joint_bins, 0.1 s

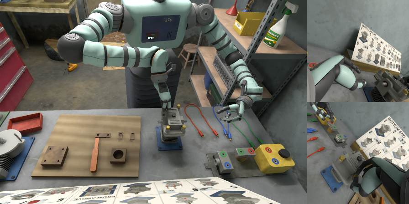R joints 87 52 -83 126 78 -99 130, 440 -84 160, -2 1 -100, 100 0 -2, 1, tips 16 29 89, 17 49 92, 5 36 57. L joints 33 43 -25 85 131 -50 23, 541 135 157, -20 -95 -26, -98 21 0, 12, tips 13 -22 104, 13 -56 105, 5 -37 62. Torso joints 260. Base. Camera 871 -292 678, -65 24 -72, 29 96 6

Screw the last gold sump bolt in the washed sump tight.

139 118 119 120 152 111 170 0 128 126 129 128 132 130 128 128 129 128 128 128 128 128 128 128 38 128 128 128 128 128 128 128 128 128 128 128 128 128
